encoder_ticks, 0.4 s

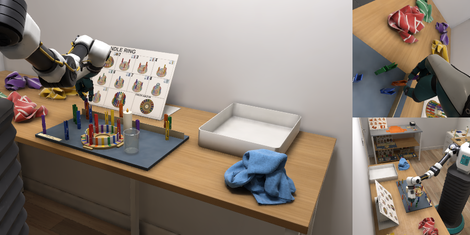R joints 51 7 51 30 -80 -65, 646 -233 108, 8 -13 -99, 52 85 -7, 9, tips 15 30 124, 15 64 125, 7 43 74, -10 40 66, -21 39 59. Torso joints 461. Base. Camera -816 -521 586, 93 -5 -36, -4 -100 3
2625,2125,2623,2394,1138,1305,9,15,30,124,15,64,125,7,43,74,-10,40,66,-21,39,59,461,0,0,2048

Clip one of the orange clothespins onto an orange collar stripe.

2627,2123,2585,2395,1172,1288,2,15,34,124,16,57,125,6,43,74,-10,40,66,-22,39,60,461,0,0,2048
